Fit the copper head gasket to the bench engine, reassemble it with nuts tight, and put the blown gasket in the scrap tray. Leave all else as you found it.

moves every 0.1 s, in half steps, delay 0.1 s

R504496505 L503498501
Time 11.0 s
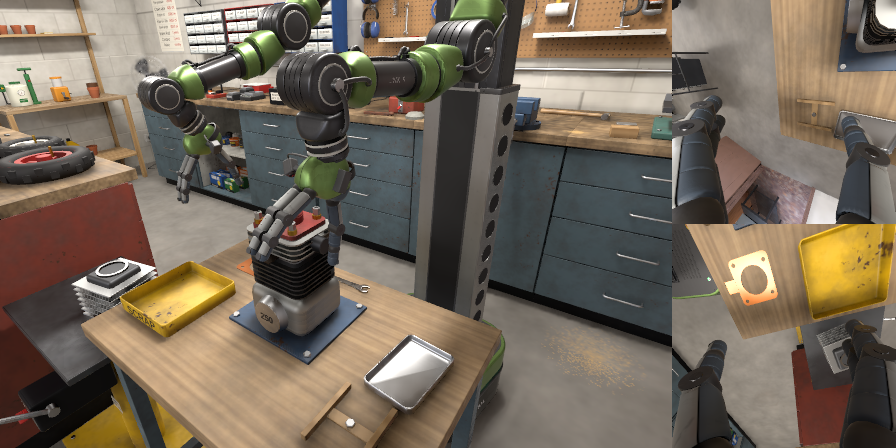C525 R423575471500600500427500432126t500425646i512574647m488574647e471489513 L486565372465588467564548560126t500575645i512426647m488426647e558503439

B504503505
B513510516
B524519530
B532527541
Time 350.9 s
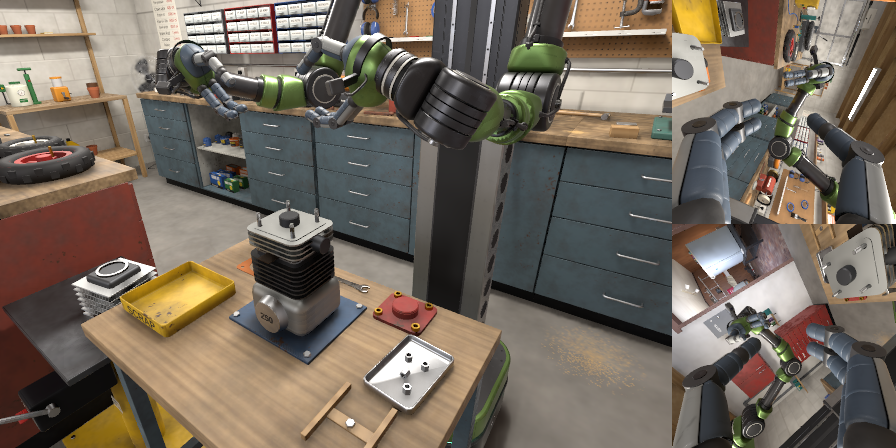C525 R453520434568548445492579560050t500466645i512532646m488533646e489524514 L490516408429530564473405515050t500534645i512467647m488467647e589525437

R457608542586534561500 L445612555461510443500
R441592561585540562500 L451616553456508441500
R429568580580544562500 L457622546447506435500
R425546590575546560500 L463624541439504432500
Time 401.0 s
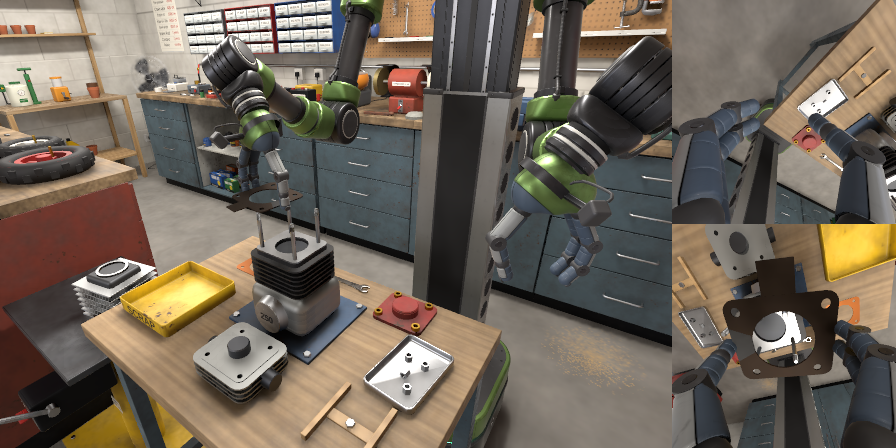C525 R464560422501600501439500579107t500438646i512561647m488561647e499543498 L563565356500600500400500503054t500536646i512465646m488466646e602546431

R396508526501566502500
R396526526501566502500
R396542526501566502500
R400564525499564503500
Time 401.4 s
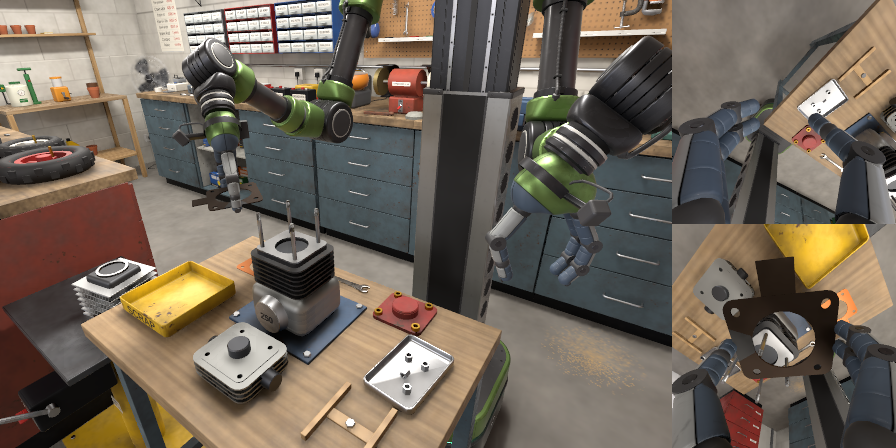C525 R447561425501600500472500596107t500438646i512561647m488561647e494543500 L563565356500600500400500503054t500536646i512465646m488466646e602546431

R403578523499560503500
R413594521499554503500
R420602521501550502500
R426608520501548502500
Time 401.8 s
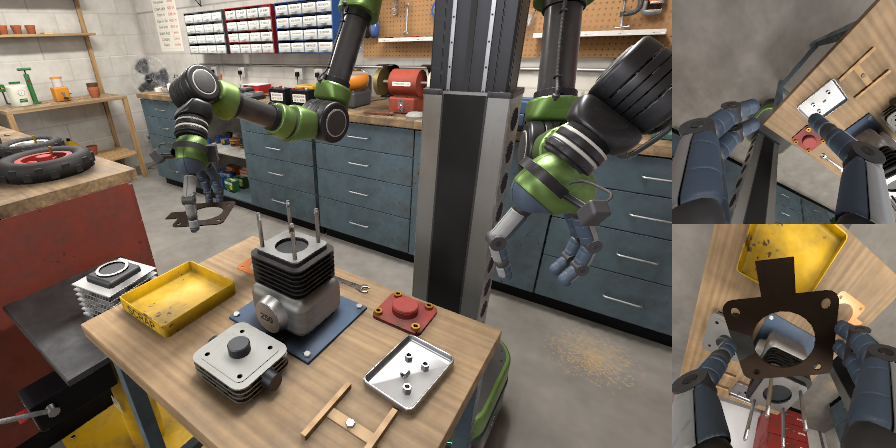C525 R430573429501600500506500600107t500438646i512561647m488561647e492543502 L563565356500600500400500503054t500536646i512465646m488466646e602546431

R428610519501548502500
R428610519499546503500
R428608519499546503500
R433602517499542503500
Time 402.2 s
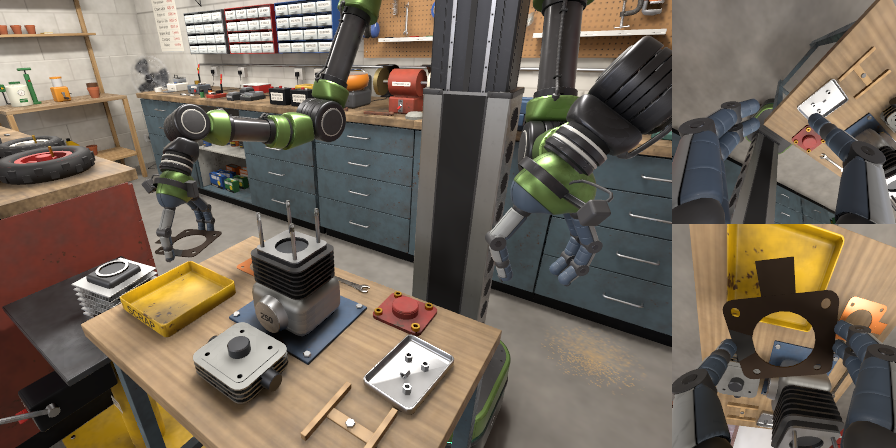C525 R418591431501600501533499594107t500438646i512561647m488561647e490542503 L563565356500600500400500503054t500536646i512465646m488466646e602546431

R442592516499540503500
R451574512499532503500
R465558510499524503500
R478534505498514501500
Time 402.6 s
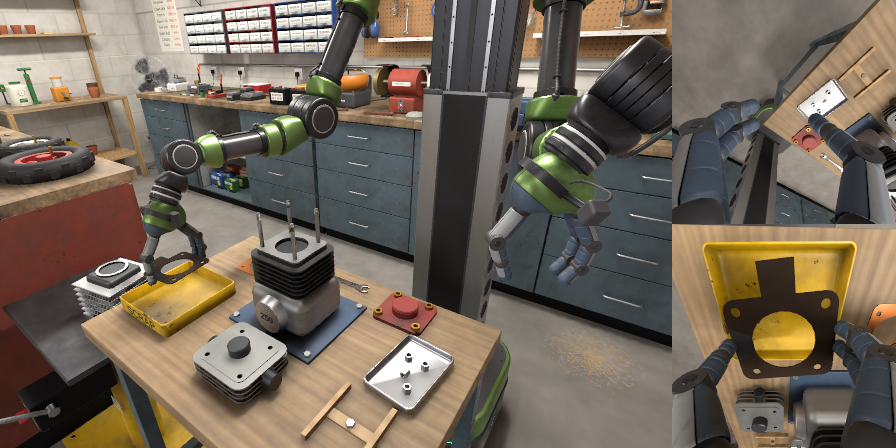C525 R407607434501600500554499584107t500438646i512561647m488561647e485540501 L563565356500600500400500503054t500536646i512465646m488466646e602546431

hold
hold
hold
R503498503501500502500
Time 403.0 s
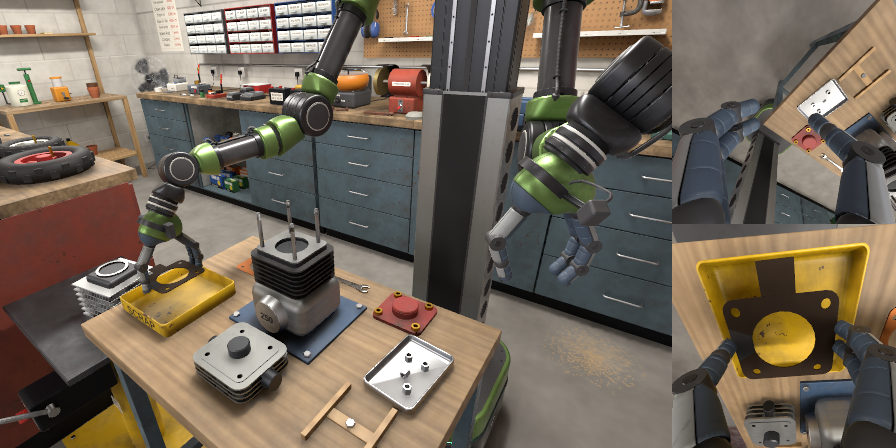C525 R404612434500600500559500581107t500438646i512561647m488561647e482538500 L563565356500600500400500503054t500536646i512465646m488466646e602546431

hold
hold
hold
R503512501
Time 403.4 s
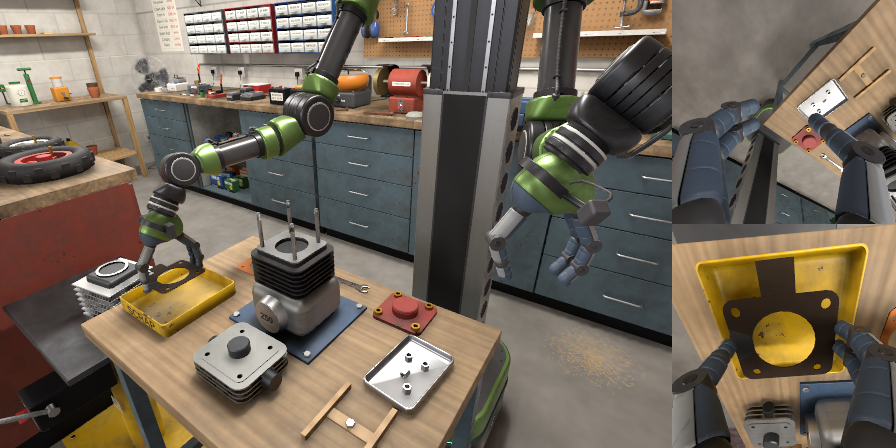C525 R405612434500600500559500581107t500438646i512561647m488561647e483538500 L563565356500600500400500503054t500536646i512465646m488466646e602546431

R503530503
R504546505
R504552505
R503552503
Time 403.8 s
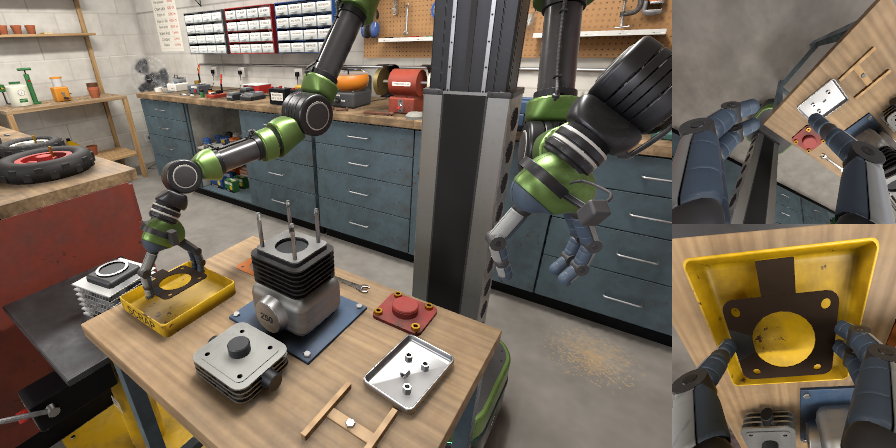C525 R405617434500600500559500581107t500438646i512561647m488561647e482538500 L563565356500600500400500503054t500536646i512465646m488466646e602546431

R503548503
R503538501
R503528503
R501514502
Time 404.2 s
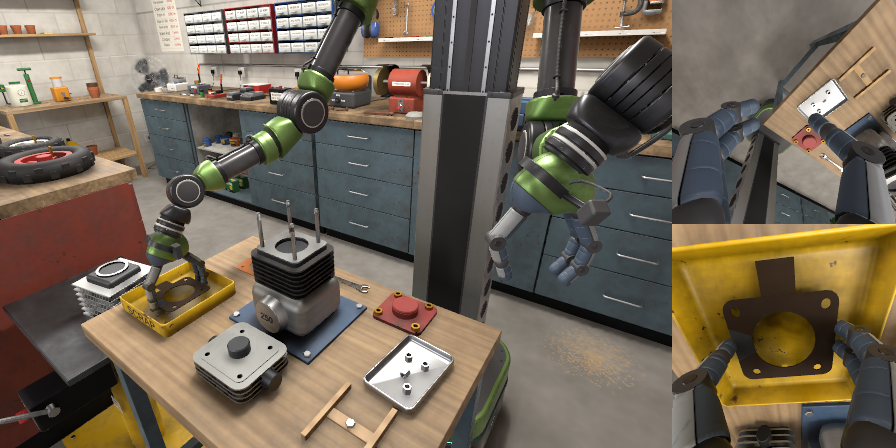C525 R405625435500600500559500581107t500438646i512561647m488561647e480536498 L563565356500600500400500503054t500536646i512465646m488466646e602546431

R501504502
R501500502
hold
hold
hold
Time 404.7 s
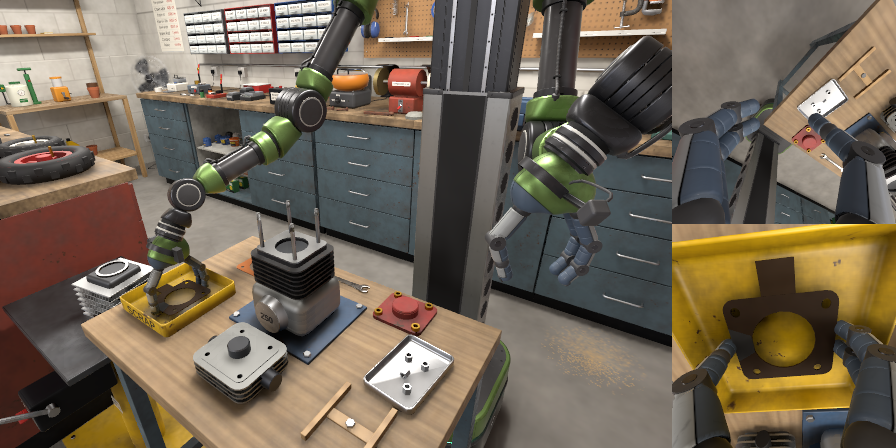C525 R405627435500600500559500581107t500438646i512561647m488561647e479535497 L563565356500600500400500503054t500536646i512465646m488466646e602546431

Rt500508501i500493501m500492501
Rt500499500i500500501m500500501
Rt500499500i500502500m500502500
Rt500498500i500503500m500503500
Rt500497501i500504500m500504500
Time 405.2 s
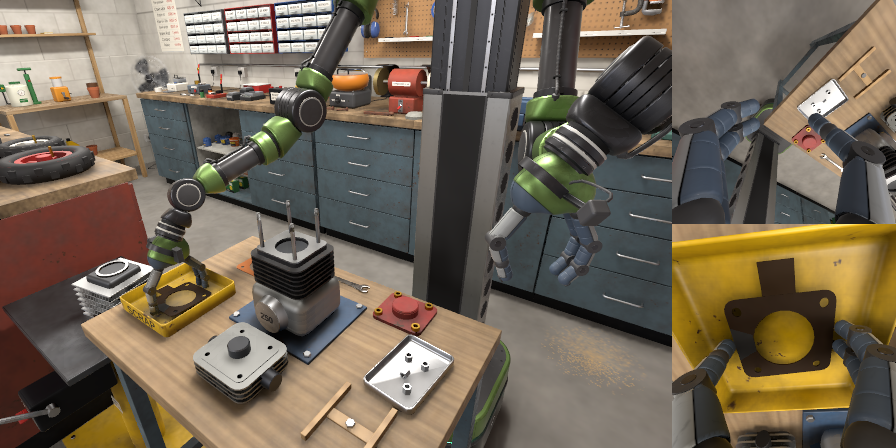C525 R405626435500600500559500581110t500436646i512563647m488563647e478535497 L563565356500600500400500503054t500536646i512465646m488466646e602546431

Rt500495500i500506500m500505500
Rm500504500
hold
Rt500499500
hold
Rt500499500
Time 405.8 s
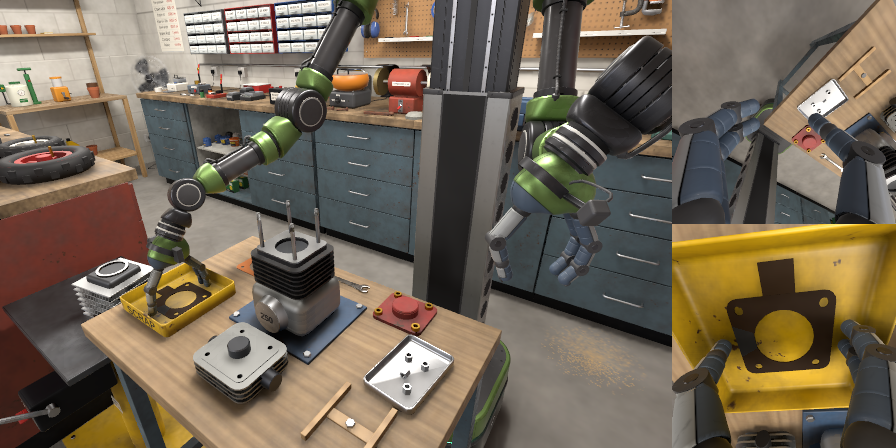C525 R405626435500600500559500581122t500430646i512569647m488569647e479535497 L563565356500600500400500503054t500536646i512465646m488466646e602546431

hold
R501488502
R501470502
R501450502
R503436501
R503432501
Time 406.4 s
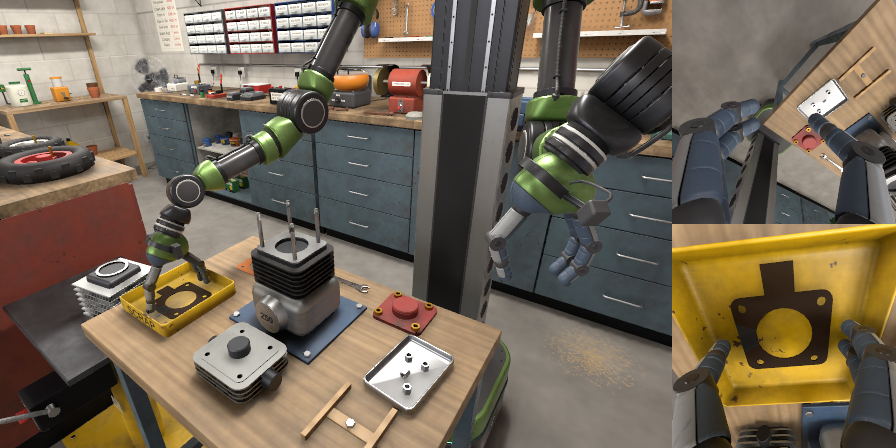C525 R405623435500600500559500581122t500430646i512569647m488569647e480536498 L563565356500600500400500503054t500536646i512465646m488466646e602546431

R503436501
R501450502
hold
R501486502
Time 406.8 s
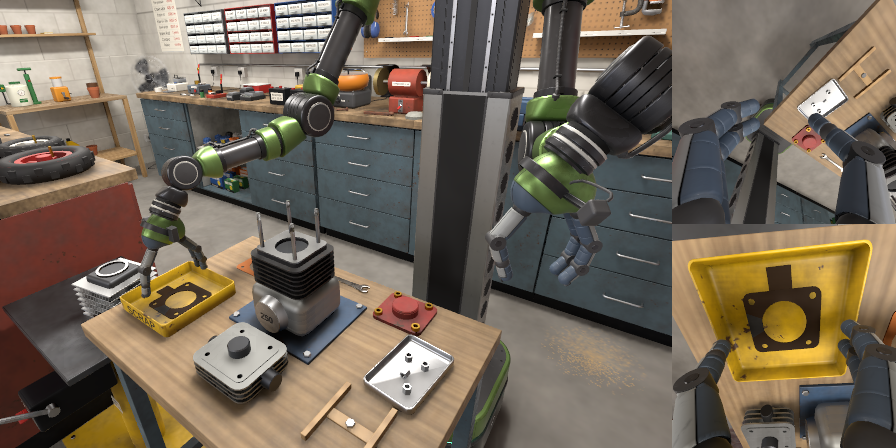C525 R405613435500600500559500581122t500430646i512569647m488569647e483539501 L563565356500600500400500503054t500536646i512465646m488466646e602546431

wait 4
Rt500499500i500501500m500502500
Rt500497500i500503500m500503500
Rt500496500i500504500m500504500
Ri500503500m500503500
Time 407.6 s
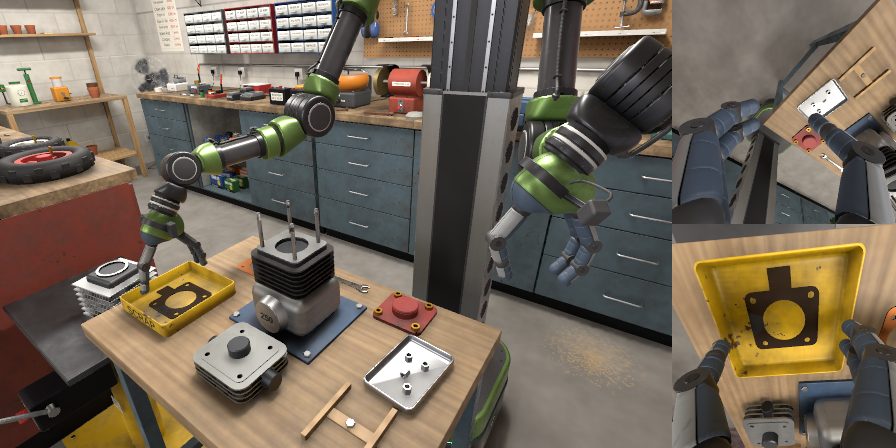C525 R405611435500600500559500581126t500428646i512572647m488572647e483539501 L563565356500600500400500503054t500536646i512465646m488466646e602546431

Rt500498500
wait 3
R501494502 L501496502
R501484502e494480496 L501484502e499484498
R501466502e494462496 L501466502e499466498
R503446501e496446495 L503448501e498448496
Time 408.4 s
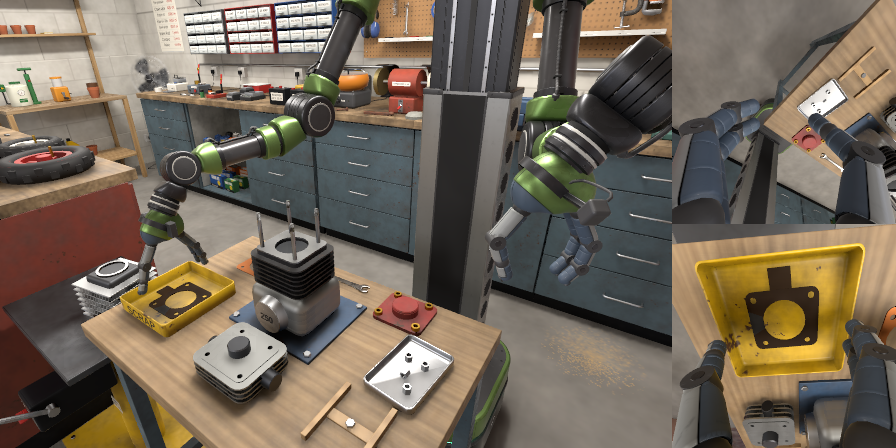C525 R405611435500600500559500581126t500425646i512574647m488574647e483539501 L563565356500600500400500503054t500536646i512465646m488466646e602546431

R503432501e497440497 L503434501e498440494
R503428501e497440497 L503430503e498438494
R503432501e497438497 L501430502e498440494
R501438502e496438495 L501438502e498440496
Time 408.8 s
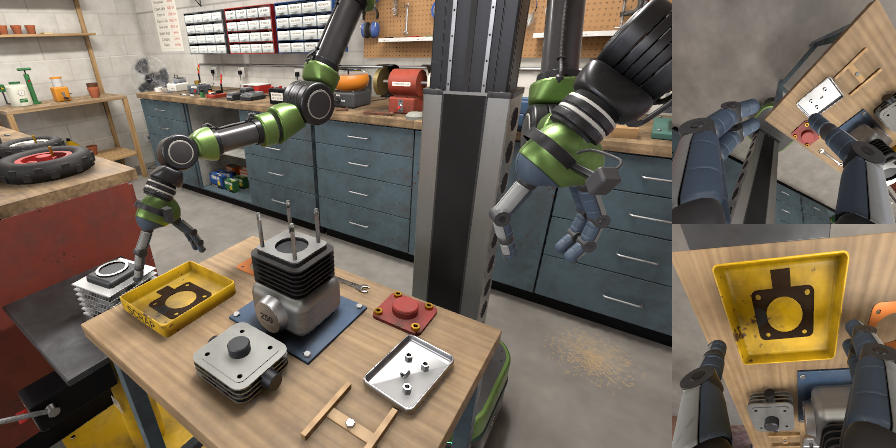C525 R405601435500600500559500581126t500425646i512574647m488574647e484530501 L563555356500600500400500503054t500536646i512465646m488466646e602537430

R501442502e496438495 L501442502e498442496
R501442502e494440496 L501444502e499442498
R502448504e494440496 L501448502e500444500
R503458503e493442494 L502458504e499448503
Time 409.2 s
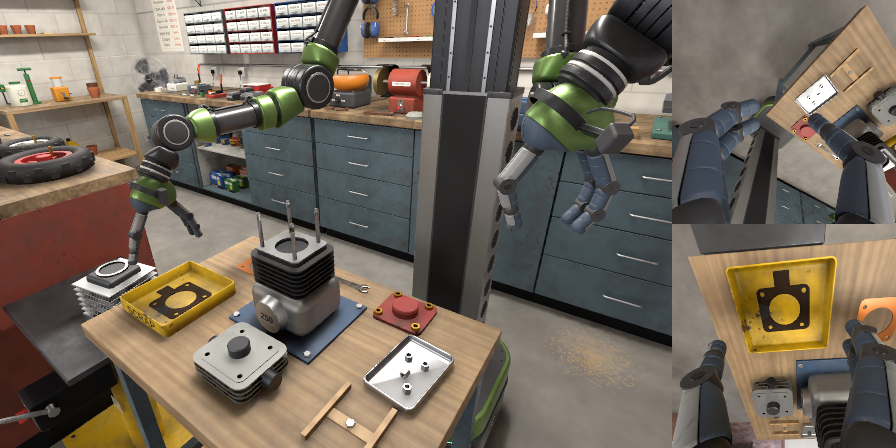C525 R405591434500600500559500581126t500425646i512574647m488574647e484521501 L563545356500600500400500503054t500536646i512465646m488466646e601528430

hold
hold
R500496500500500500500
hold
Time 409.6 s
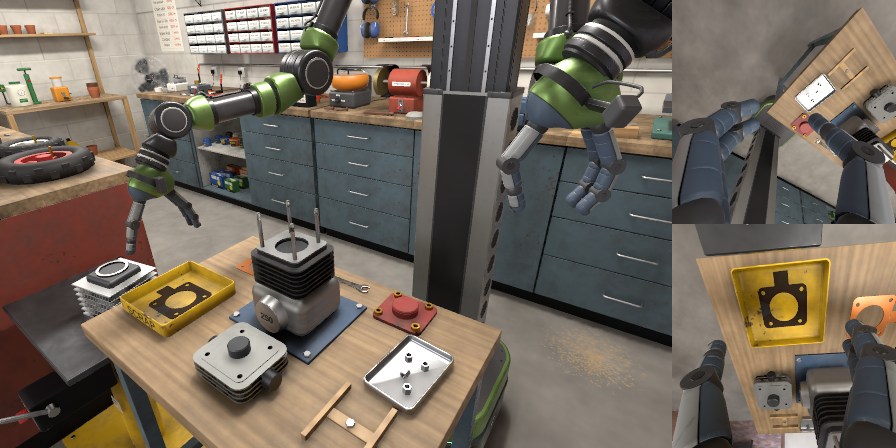C525 R405587435500600500559500581126t500425646i512574647m488574647e483514501 L563540356500600500400500503054t500536646i512465646m488466646e602521431

hold
hold
R504498505500498500500t500501500m500499500 L503498501
R512502514500482500500t500509500i500491500m500491500
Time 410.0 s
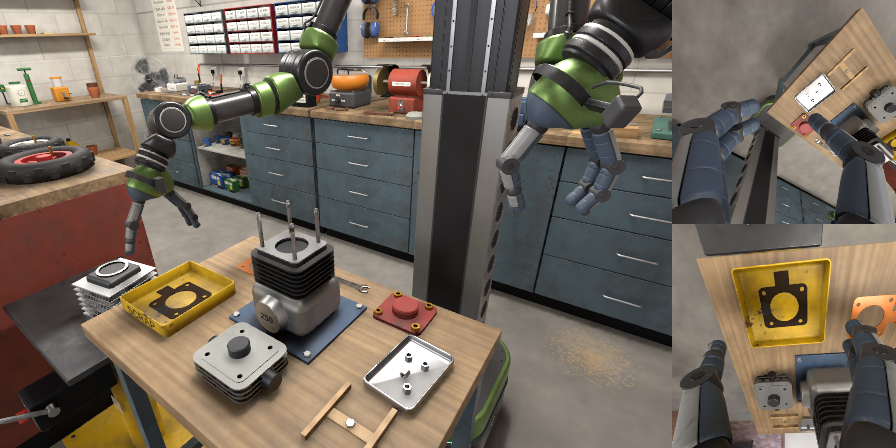C525 R405587434500600500559500581126t500425646i512574647m488574647e483513500 L563540356500600500400500503054t500536646i512465646m488466646e602521431

R523510525500462500500t500512500i500488500m500488500
R537518537500438500500t500511499i500489499m500489499
R547524545500420500500t500510499i500490499m500490499
R552526552500408500500t500511500i500489500m500489500
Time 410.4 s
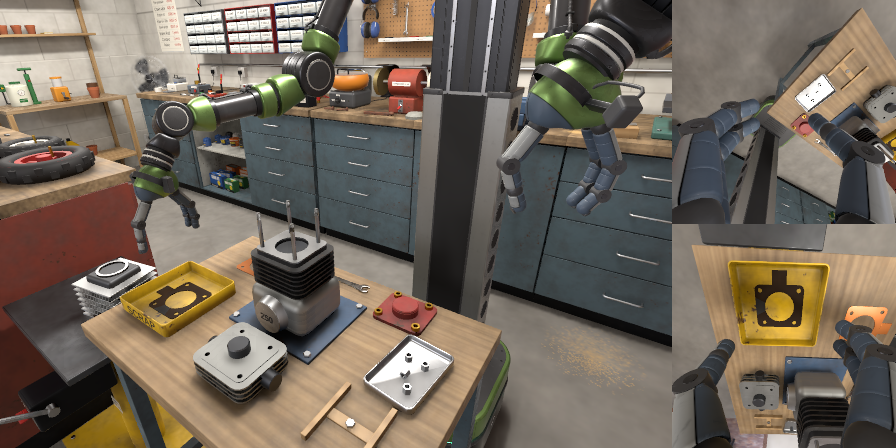C525 R408588437500600501545499589109t500436646i512562647m488562647e485515503 L563540356500600500400500503054t500536646i512465646m488466646e602521431

R553528554500404500500t500512500i500488500m500488500
R555528553497402499500t500512500i500488500m500487499
R555528553499402498500t500511496i500488495m500488495
R554528551499402498500t500512491i500488490m500487489
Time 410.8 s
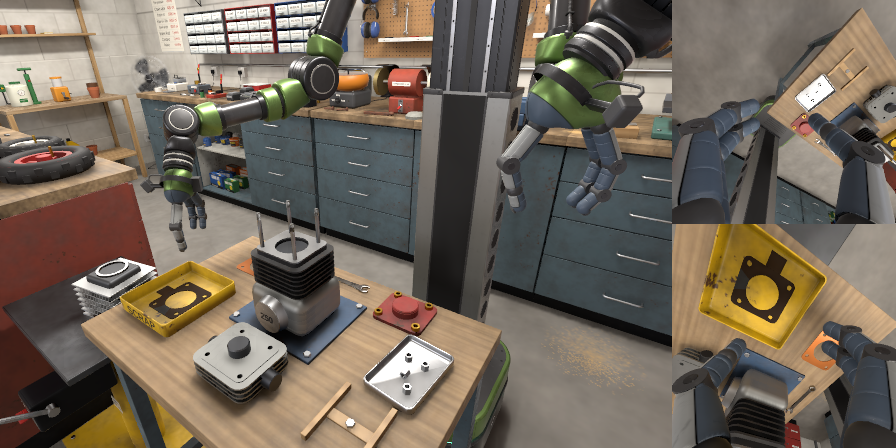C525 R416593446500600501494499600081t500450646i512548647m488548646e487518508 L563540356500600500400500503054t500536646i512465646m488466646e602521431

R554528551500402500500t500514485i500487485m500488486
R556528550499402498500t500506496i500499500m500499500
R557528552500402500500t500508497i500495499m500496499
R557528552499404498500t500502496i500498497m500499497
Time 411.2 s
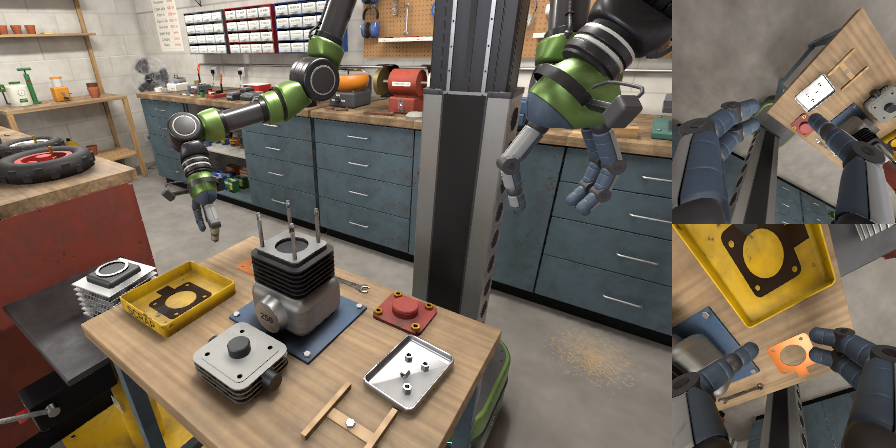C525 R425598454499600500442500582051t500465634i512534636m488534635e487518510 L563540356500600500400500503054t500536646i512465646m488466646e602521431

R557530552500404500500t500506497i500494496m500494496
R556528550502404499500t500510496i500492497m500492497
R556528550502402499500t500497500i500503500m500502500
R558528550502402499500t500504495i500496495m500496495
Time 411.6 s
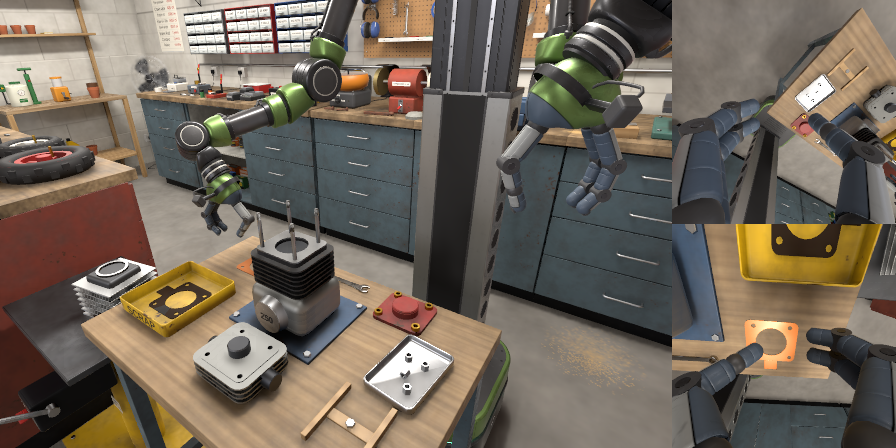C525 R434603463499600500408500540040t500472632i512529634m488529634e489519511 L563540356500600500400500503054t500536646i512465646m488466646e602521431

R558528551501402497500t500495498i500503497m500503497
R560528551499402498500
R558528550500402500500
R560530551500402500500
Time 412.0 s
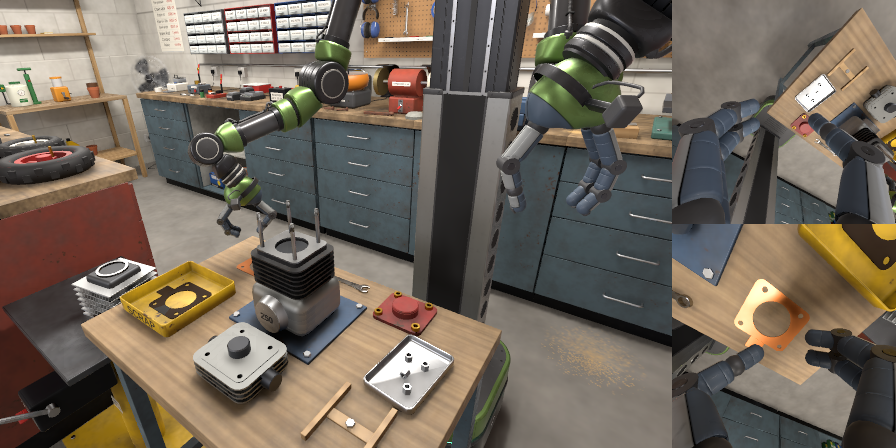C525 R443607471500600500401500486042t500470629i512529631m488529630e494521512 L563540356500600500400500503054t500536646i512465646m488466646e602521431

R558530550502404499500
R554538547502412499500
R547546541502424499500 L501498502
R533552527500448500500
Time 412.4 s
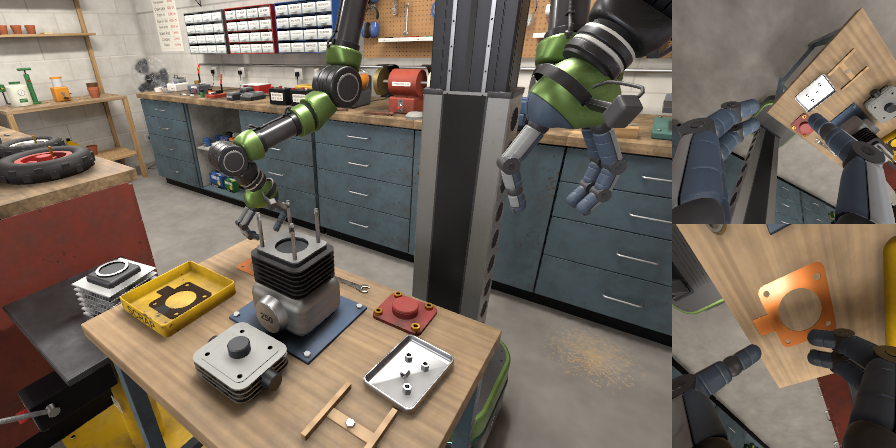C525 R452613479500600500422500437045t500469629i512531631m488531630e502524516 L563540356500600500400500503054t500536646i512465646m488466646e602521431

R518550516
R507536506
hold
hold
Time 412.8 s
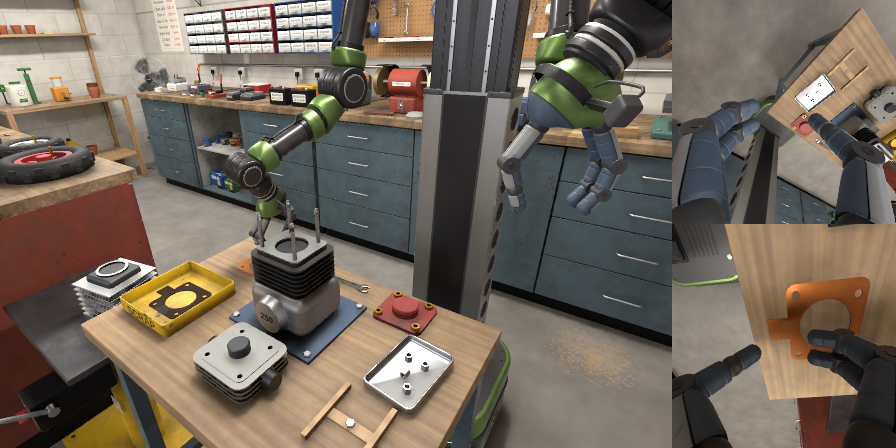C525 R456621482500600500439500421045t500469629i512531631m488531630e505525516 L563540356500600500400500503054t500536646i512465646m488466646e602521431

hold
hold
R500514500
R497528499
R497540497
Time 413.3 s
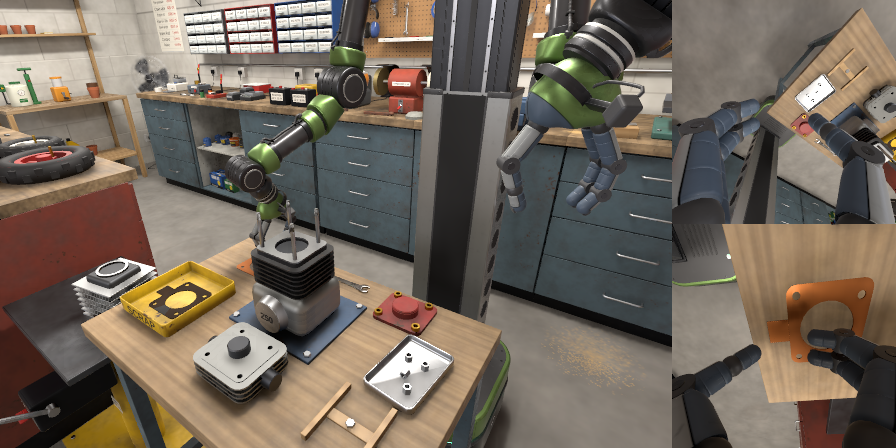C525 R456622482500600500439500421045t500469629i512531631m488531630e504525516 L563540356500600500400500503054t500536646i512465646m488466646e602521431

R497540499500498500500
R499534498
R500526500
R501520502
